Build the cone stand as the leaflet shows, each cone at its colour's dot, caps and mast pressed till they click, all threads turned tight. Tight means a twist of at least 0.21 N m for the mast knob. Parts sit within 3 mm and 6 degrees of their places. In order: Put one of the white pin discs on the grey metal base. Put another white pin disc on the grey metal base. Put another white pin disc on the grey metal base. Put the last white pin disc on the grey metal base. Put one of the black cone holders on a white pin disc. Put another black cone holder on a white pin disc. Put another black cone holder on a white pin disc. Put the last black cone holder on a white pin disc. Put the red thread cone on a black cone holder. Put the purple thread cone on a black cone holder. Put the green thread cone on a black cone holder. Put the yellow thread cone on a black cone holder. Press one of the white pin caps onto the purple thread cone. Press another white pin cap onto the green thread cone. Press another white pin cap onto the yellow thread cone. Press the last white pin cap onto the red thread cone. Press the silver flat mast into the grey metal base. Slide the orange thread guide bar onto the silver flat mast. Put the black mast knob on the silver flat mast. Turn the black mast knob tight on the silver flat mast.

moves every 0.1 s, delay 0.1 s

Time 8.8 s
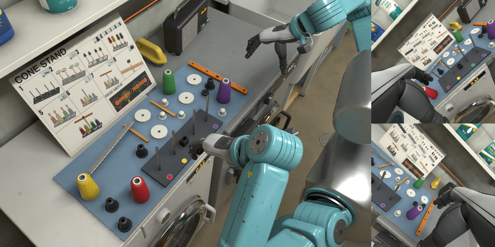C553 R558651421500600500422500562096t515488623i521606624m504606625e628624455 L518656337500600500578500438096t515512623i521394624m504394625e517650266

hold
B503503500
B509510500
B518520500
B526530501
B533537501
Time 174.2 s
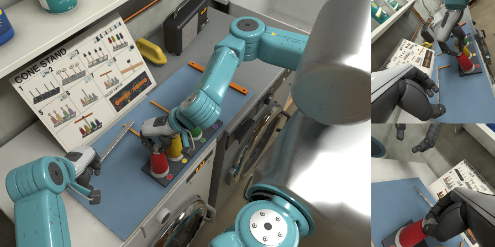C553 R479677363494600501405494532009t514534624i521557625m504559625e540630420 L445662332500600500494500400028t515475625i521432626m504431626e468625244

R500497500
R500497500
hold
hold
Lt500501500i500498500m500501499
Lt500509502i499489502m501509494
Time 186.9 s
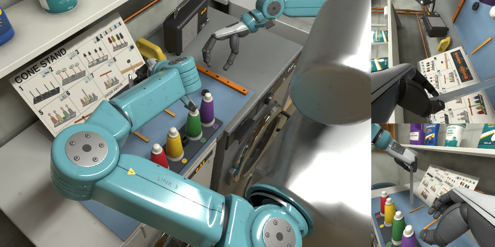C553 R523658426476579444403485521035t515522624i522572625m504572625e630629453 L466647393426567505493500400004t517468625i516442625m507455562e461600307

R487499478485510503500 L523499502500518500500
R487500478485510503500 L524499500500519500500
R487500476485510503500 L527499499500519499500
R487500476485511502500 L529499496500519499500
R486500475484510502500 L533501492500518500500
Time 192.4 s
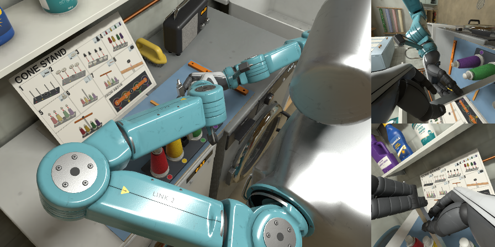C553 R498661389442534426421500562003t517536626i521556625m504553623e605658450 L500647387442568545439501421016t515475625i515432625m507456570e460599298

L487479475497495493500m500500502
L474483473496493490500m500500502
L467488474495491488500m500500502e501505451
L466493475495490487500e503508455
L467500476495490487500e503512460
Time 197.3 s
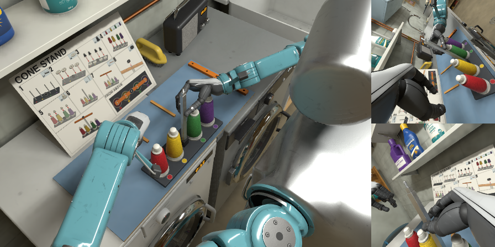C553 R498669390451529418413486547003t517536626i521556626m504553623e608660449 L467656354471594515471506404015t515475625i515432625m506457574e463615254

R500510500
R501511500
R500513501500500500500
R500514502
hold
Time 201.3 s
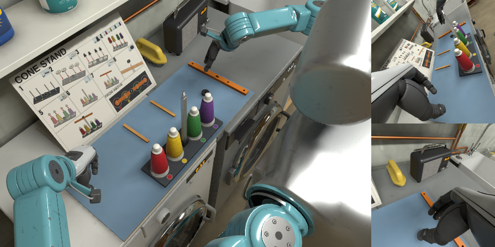C553 R518677449463592486518521596032t515523625i521571626m504571625e599638456 L445662332500600500494500400015t515474625i515432625m506457574e468620244

R505514524502515487500e480493498
R505517525502514486500e480487498
R505520526502514486500e481485498
R505523526502514487500e478490496
R505526524502513489500e479499495
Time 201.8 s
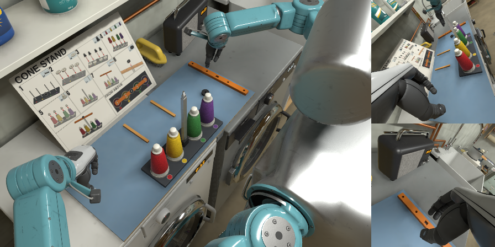C553 R522685463484599496546511588032t515523625i521571626m504571625e589634455 L445662332500600500494500400015t515474625i515432625m506457574e469620244

R504526521502511490500
R503525514502507493500
R502521508501504496500
R501513504
hold
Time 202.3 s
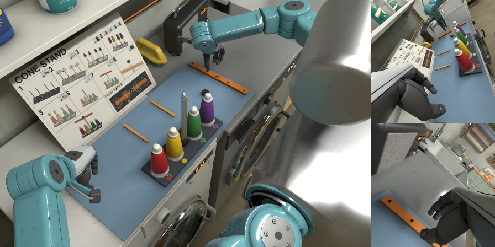C553 R524698472500600499562501579032t515523625i521571626m504571625e580637453 L445662332500600500494500400015t515474625i515432625m506457574e468620244

R500500500501500500500
hold
R500500500500500500500
R500505500
R499513500
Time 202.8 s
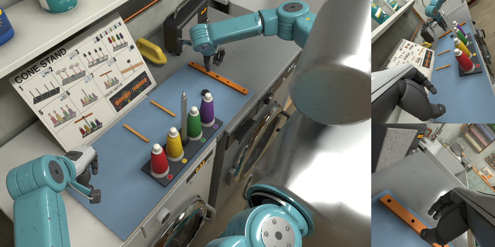C553 R524699472500600500562500578032t515523625i521571626m504571625e580637452 L445662332500600500494500400015t515474625i515432625m506457574e468620244

R499519500
R499520501
R500517501
R500513500
R500508499
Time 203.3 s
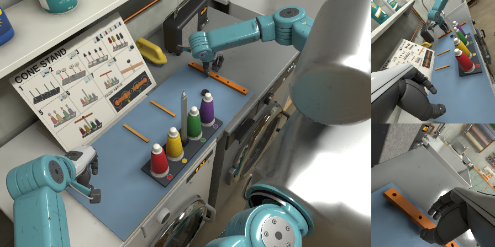C553 R524708473500600500562500578032t515523625i521571626m504571625e579642451 L445662332500600500494500400015t515474625i515432625m506457574e468620244

hold
hold
hold
Rt500506500i500494500m500495500
Rt500511500i500488500m500489500
Rt500506499i500496499m500499500
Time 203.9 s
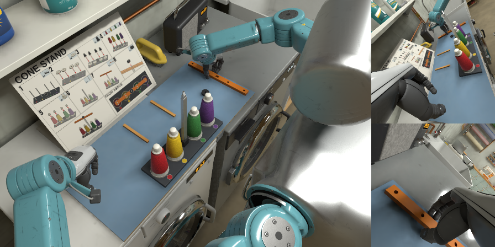C553 R524709472500600500562500578028t515526625i521570626m504568625e578642451 L445662332500600500494500400015t515474625i515432625m506457574e468620244

Rt501513496i500490497m500496498
Rt502519493i500488495m500494497
Rt502519494
R500496500i499488497
R499487498500499500500
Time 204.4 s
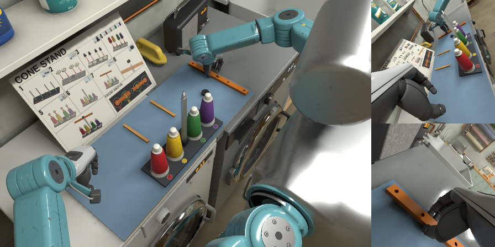C553 R524710472500600500562500578017t515532624i521564625m504564625e578643451 L445662332500600500494500400015t515474625i515432625m506457574e468620244

R498476494500497500500
R496466489500495500500i500488496e502481504
R494459483500492500500e500473504
R492454478500490500500e497463503
R492453474500489499500e496457501
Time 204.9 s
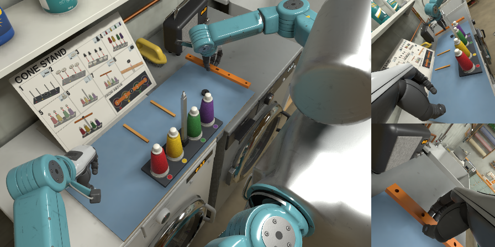C553 R522694467499600500554500584017t515532624i521564625m504564625e579635452 L445662332500600500494500400015t515474625i515432625m506457574e469620244

R491453472500488499500e493453497
R490455470499487499500e493450493
R489456468499485500500e492449489
R488459465499484500500e493450485
R488463463500483500500e491458483
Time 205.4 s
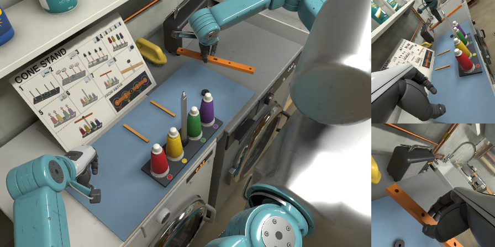C553 R517670451500600500533500595017t515532624i521564625m504564625e577611450 L445662332500600500494500400015t515474625i515432625m506457574e469620244

R488468462500482499500e493471486
R487472462500481499500e494480489
R488476462499481499500e492485489
R487478462499481500500e492486489
R488481462499481500500e491489489
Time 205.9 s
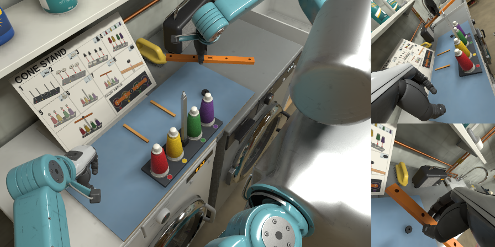C553 R510655431500600500500500600017t515532624i521564625m504564625e572596443 L445662332500600500494500400015t515474625i515432625m506457574e468620244

R488483463500481500500e491490489
R487485463500481500500e490490488
R487486463500481500500e490491488
R488487463499481500500e491491488
R488488464499481500500
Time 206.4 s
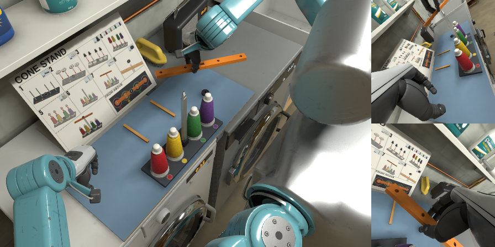C553 R503647412500600501466500594017t515532624i521564625m504564625e567590437 L445662332500600500494500400015t515474625i515432625m506457574e468620244

R488488464500481500500
R488489464500481500500
R489490465499481500500
R489492466499481500500
R490494470500483500500
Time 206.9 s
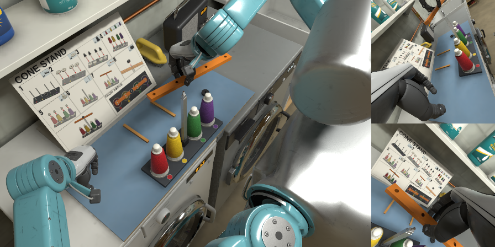C553 R497641393501600500436500577017t515532624i521564625m504564625e561587430 L445662332500600500494500400015t515474625i515432625m506457574e468620244

R492497475500486500500
R494500482499489501500
R496504489499493501500
R498504495500496500500
hold
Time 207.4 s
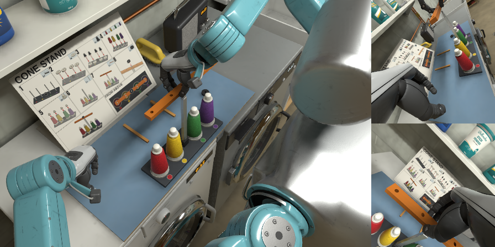C553 R494641383500600500421500562017t515532624i521564625m504564625e557588427 L445662332500600500494500400015t515474625i515432625m506457574e469620244

hold
Rt501517494i499489497m501493497
hold
R500501500
R500503499501500499500
R500506499503500498500
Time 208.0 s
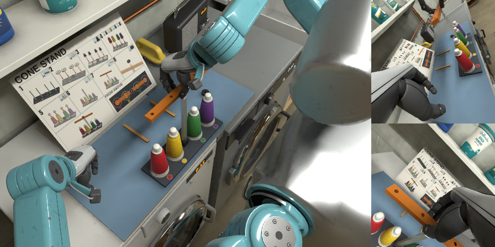C553 R494642383500600500421500561017t515532624i521564625m505564625e557588427 L445662332500600500494500400015t515474625i515432625m506457574e469620244

R500507499
R500507499
R500507500
R500507500
R500506500
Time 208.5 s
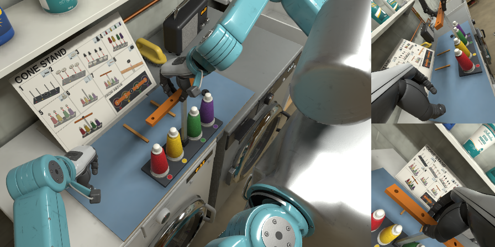C553 R494645383502600503421500561017t515532624i521564625m505564625e555589426 L445662332500600500494500400015t515474625i515432625m506457574e469620244

R500505500
R500505500
R500505500
hold
hold
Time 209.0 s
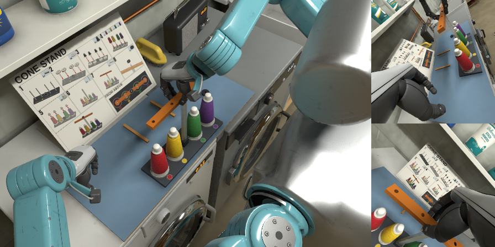C553 R494648383502600503421500561017t515532624i521564625m505564625e554591426 L445662332500600500494500400015t515474625i515432625m506457574e469620244

hold
R500502500500499501500
R500504500
R501505500
R501504500500500501500
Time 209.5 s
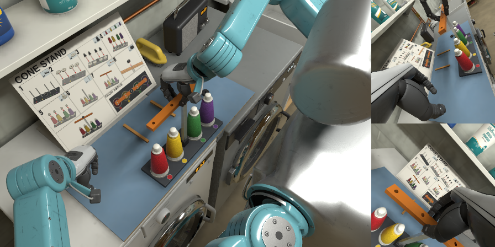C553 R494649383501600503420499561017t515532624i521564625m505564625e554591426 L445662332500600500494500400015t515474625i515432625m506457574e469620244

R500502500
hold
hold
Rt501508498i500495499m500496499
Rt499500500i500499500m500499500
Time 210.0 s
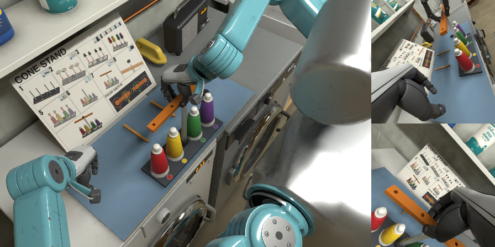C553 R494650383500600503420498561017t515532624i521564625m505564625e554592427 L445662332500600500494500400015t515474625i515432625m506457574e469620244

Rt500499500i500501500m500501500
Rt500499500i500502500m500502500
Rt500499500i500502500m500503500
Rt500498500i500503500m500503500
Rt500490500i500507500m500507500
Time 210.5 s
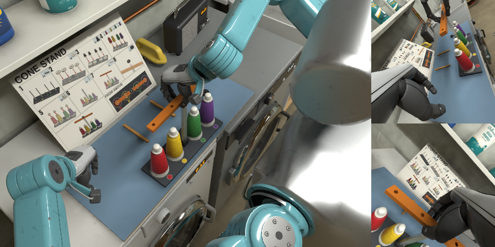C553 R494650383500600503420499561022t515530624i521566626m504567625e554592427 L445662332500600500494500400015t515474625i515432625m506457574e469620244

Rt500491500m500505500
Rm500504500
hold
hold
hold
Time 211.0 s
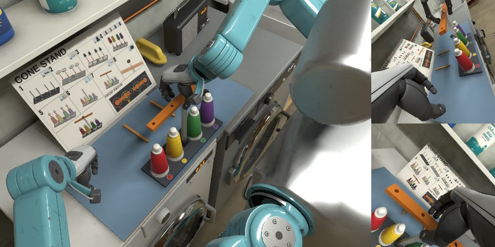C553 R494650383500600503420499561037t515521624i521573626m504573625e554592427 L445662332500600500494500400015t515474625i515432625m506457574e469620244

R500496500500499500500
R501488502
R503479508500497500500
R507474518499493500500
R511477529499488500500
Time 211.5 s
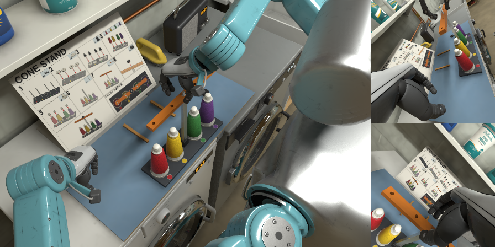C553 R495644385500600503418499558037t515521624i521573626m504573625e556590428 L445662332500600500494500400015t515474625i515432625m506457574e469620244

R514485538500484500500
R515493542500482499500
R515497541500482499500
R514499538499482500500
R513499536499482500500
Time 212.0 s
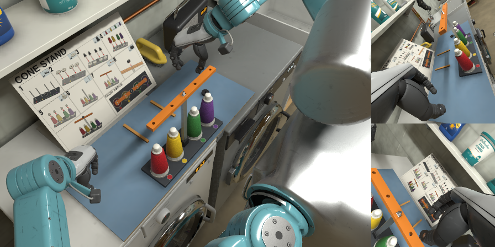C553 R502638404500600502405499532037t515521624i521573626m504573625e577595445 L445662332500600500494500400015t515474625i515432625m506457574e469620244

R513501535500481500500e538519518
R513505535500481500500e535519514
R512514535500482499500e531522512
R512524535500482499500e528525510
R512535533500484500500
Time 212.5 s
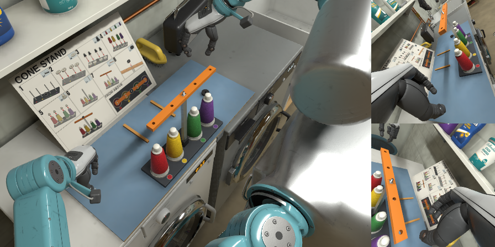C553 R509642423500600501400500499037t515521624i521573626m504573625e596607454 L445662332500600500494500400015t515474625i515432625m506457574e469620244

R511541529500486500500
R509546524500488500500
R507548521500490500500
R507549519500492500500
R507550518500493500500
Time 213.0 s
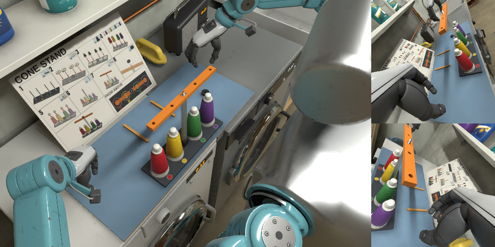C553 R514665436499600500403499476037t515521624i521573626m504573625e607621457 L445662332500600500494500400015t515474625i515432625m506457574e469620244

R506550517500494500500e506517500
R506550516500494500500e503514500
R505548514500494500500e501517499
R505543512500495500500e499517499
R504536509500497500500
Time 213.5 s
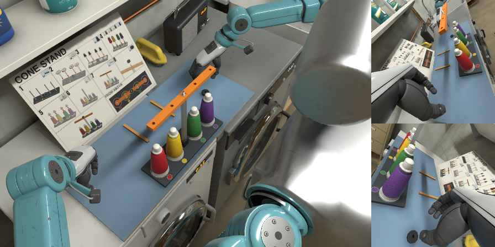C553 R517690444500600499406499465037t515521624i521573626m504573625e610630457 L445662332500600500494500400015t515474625i515432625m506457574e468620244

R502528505500498500500
R500518502
R500508501
hold
hold
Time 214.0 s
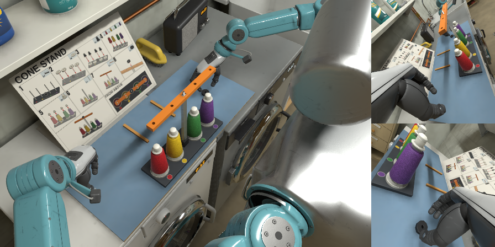C553 R518701446499600499407499463037t515521624i521573626m504573625e609636457 L445662332500600500494500400015t515474625i515432625m506457574e468620244

R500506500
R499513500501501499500
R499517500
R499516500
R500513500
R500509500
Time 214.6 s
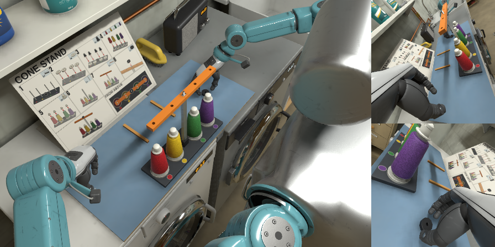C553 R518707446501600500407501464037t515521624i521573626m504573625e607638456 L445662332500600500494500400015t515474625i515432625m506457574e468620244

R500504500
hold
hold
Rt500506500i500493499m500495500
Rt500511500i500488499m500490500
Rt500506500i500494500m500495500
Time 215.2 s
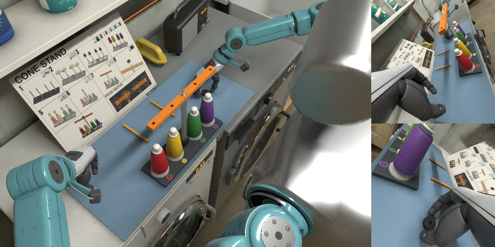C553 R518709446500600500407500464035t515521624i521572626m504572625e607639456 L445662332500600500494500400015t515474625i515432625m506457574e468620244

Rt501505499i500497500m500499500
Rt501510497i500495498m500499499
Rt502517495i499490497m500495498
R500496500500499500500t501515496i499490497
R500487499t501515496i499489497m500494498
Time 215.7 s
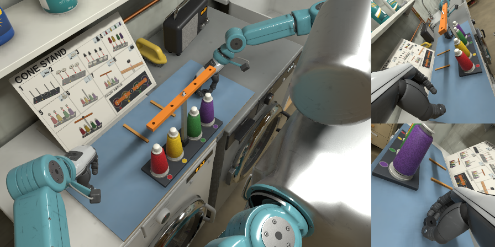C553 R518709446500600500407500464021t515530623i521565625m504567625e607639456 L445662332500600500494500400015t515474625i515432625m506457574e468620244

R499475497500498500500m500494498
R498465494500496500500i500489497
R497458490500494500500e499482502
R496452488500492500500e497480502
R495449486500491500500e494482501
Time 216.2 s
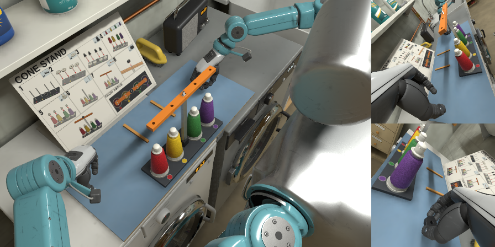C553 R517695444500600500409500458020t515530624i521564625m504566625e608634457 L445662332500600500494500400015t515474625i515432625m506457574e468620244

R495448485500490500500e492484501
R495449484500490500500e487482500
R494450482499489499500e486483500
R493451480499486499500e481483499
R492454477500484500500e478484498
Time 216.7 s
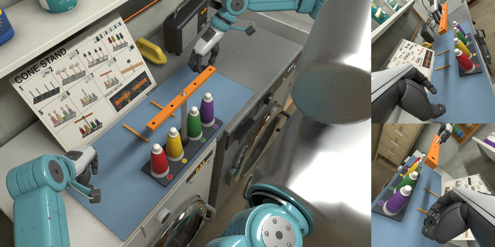C553 R514668436500600501418500443020t515530624i522563625m504566625e603624457 L445662332500600500494500400015t515474625i515432625m506457574e469620244

R491458475500482500500e474483496
R492466474500481499500e473486495
R492473474500481500500e472489494
R491479475500482500500e471490492
R491482475499482500500
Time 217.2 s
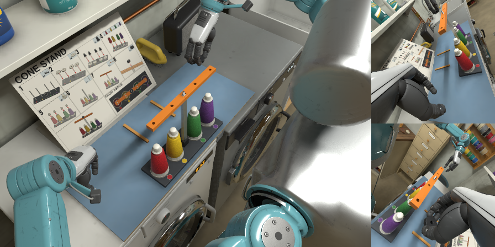C553 R510648423500600501440501420020t515530624i522563625m504566625e590617455 L445662332500600500494500400015t515474625i515432625m506457574e468620244

R492486474499481500500
R492490475500481500500
R491492476500481500500
R492494475500482500500
R492495475500482500500
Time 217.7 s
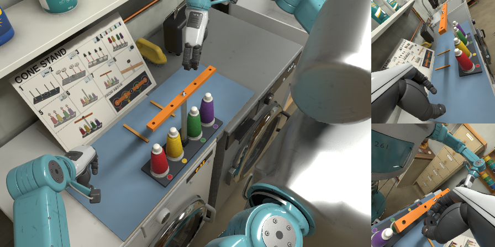C553 R505641410500600500471500404020t515530624i522563625m504566625e575614450 L445662333500600500494500400015t515474625i515432625m506457574e469619244

R492496476500481500500
R492497476500481500500e472496482
R492498476500481500500e475493481
R492498477500482500500e476495480
R493500479500484500500
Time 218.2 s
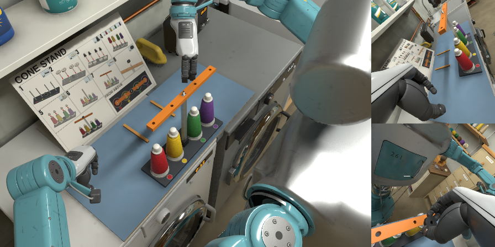C553 R501639397500600500505500400020t515530624i522563625m504566625e560612442 L445662332500600499494499400015t515474625i515432625m506457574e468620244

R495502483500486500500
R496504488500490500500
R498506492500493500500
R499506496501496500500
hold
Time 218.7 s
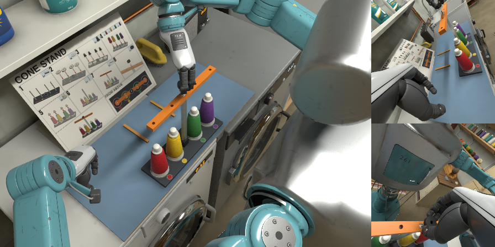C553 R498641389500600500527500404020t515530624i522563625m504566625e552612434 L445662332500600500494500400015t515474625i515432625m506457574e469620244

hold
hold
R501502500
R502504500t500515495m501494498
R502505500
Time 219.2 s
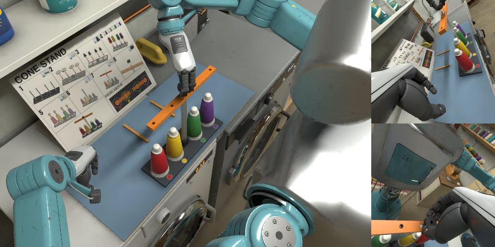C553 R499642389500600501528501404020t515530624i522563625m504566625e551613434 L445662332500600500494500400015t515474625i515432625m506457574e469620244

R500505501
R500506500
R500506500
R500504500
hold
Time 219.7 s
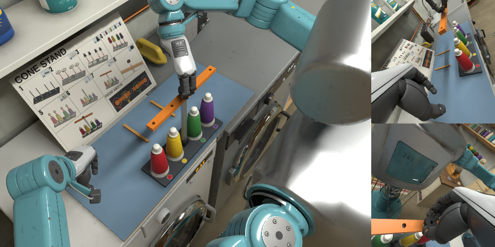C553 R499645389500600501528501404020t514530624i522563625m505566625e552614435 L445662332500600500494500400015t515474625i515432625m506457574e469620244

hold
R500501500
hold
R500502501
hold
R500501500
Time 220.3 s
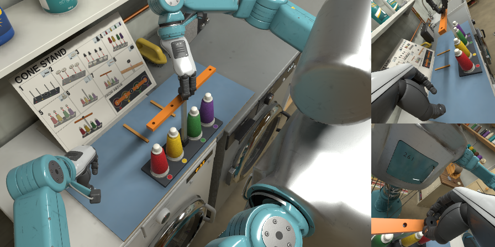C553 R499645389500600501528501404020t514530624i522563625m505567625e552615435 L445662332500600500494500400015t515474625i515432625m506457574e469620244

Rt502515496
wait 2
R500500500500508500500t502514496
R500501500500518500500t502513496i499491497m500495498
R500501500500533500500t502512497m500495499e524497521
R500501500501545500500i499492498
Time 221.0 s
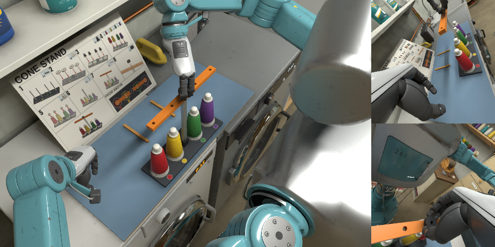C553 R499645389500600501511501401020t514529624i522563625m505566625e554615437 L445662332500600500494500400015t515474625i515432625m506457574e469620244

R500501500500551500500e537486524
R500501500500552500500t502511497
R500501500500552501500
R499501501500551501500e525470504
R499501501499550500500
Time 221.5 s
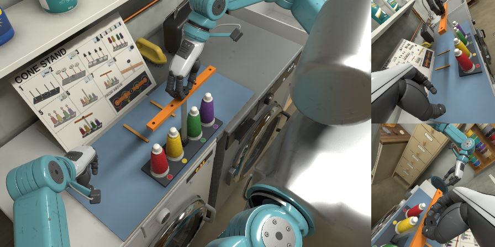C553 R499645388501600501429501430021t515530624i522564625m505567625e571607447 L445662332500600500494500400015t515474625i515432625m506457574e469620244

R500501501500550500500
R500501501500551500500e500461481
R499501501500552500500
R499501502501552500500
R500501502501552500500e477472463
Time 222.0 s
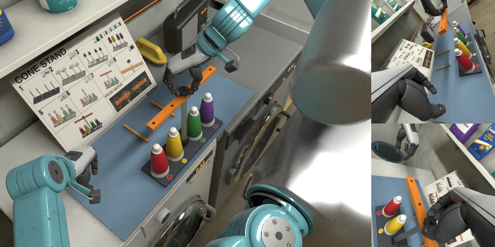C553 R498645388501600499401501513021t515530624i522564625m505567625e573589440 L445662332500600500494500400015t515474625i515432625m506457574e468620244

R500501502501552500500
R500501503501553500500
R500501503501553499500e472486456
R501501503501552499500
R501501502501552499500e472503465
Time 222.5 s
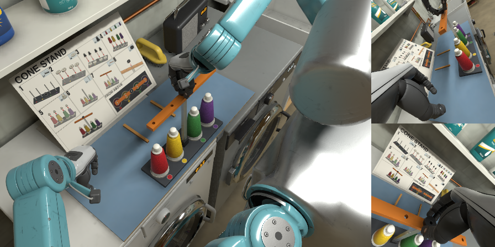C553 R497645388500600498451502587021t516529624i522563625m505566625e560578420 L445662332500600500494500400015t515474625i515432625m506457574e468620244

R501501502501551500500e468522480
R501501502501545499500e469533491
R502501501501535499500
R502501501501521499500t499512497i499493497m500498499
hold
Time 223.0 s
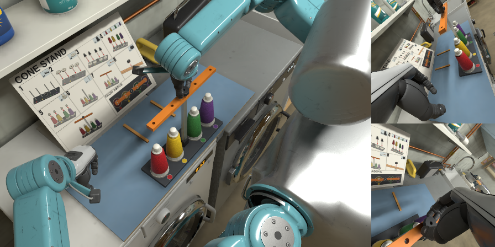C553 R497646389499600499525501597021t516528624i521562625m505565625e546587410 L444662333500600500494500400015t515474625i515432625m506457574e468620244

hold
hold
R502500499t500507498i500497499
R503500499500498499500t500501500i500499500m500499500
R503500499500491499500t500499500i500501500m500501500
R502500499500480500500t500498500i500501500m500502500
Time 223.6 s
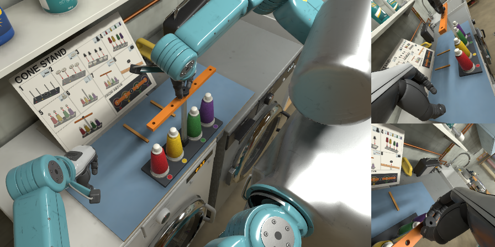C553 R497646389500600500526500597022t517527624i522564625m505565625e546587409 L444662332500600500494500400015t515474625i515432625m506457574e468620244

R501500499500464500500t499498500i500502500m500503500e515490516
R501500500500450500500t499498500i500502500m500503500e524486524
R501500500500444500500t499496500i500506500m500504500
R501500500500443500500t499496500i499507500m500504500
R500500500500443500500t499497500
